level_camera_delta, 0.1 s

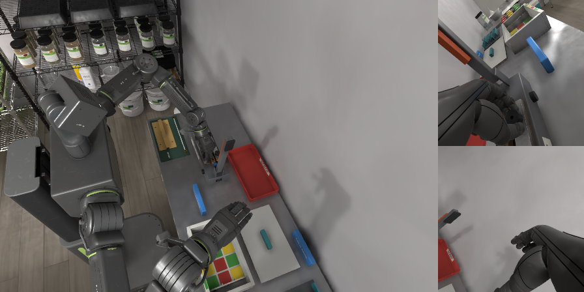R 65 635 243, 33 86 38, 57 -50 65, 81, tips 13 -10 103, 18 89 104, 3 90 105, -11 90 102, -24 88 86. L 4 1043 714, -1 100 2, -59 -2 81, 16, tips 15 -26 104, 20 -54 105, 5 -55 104, -8 -34 48, -18 -34 44. Base. Camera 1978, 5 80 59, 100 -7 0

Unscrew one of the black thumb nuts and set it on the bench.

R502501500500500500500 L500500499499465499485t500482494i499509498m500509497r499499499l500500500 B500500500
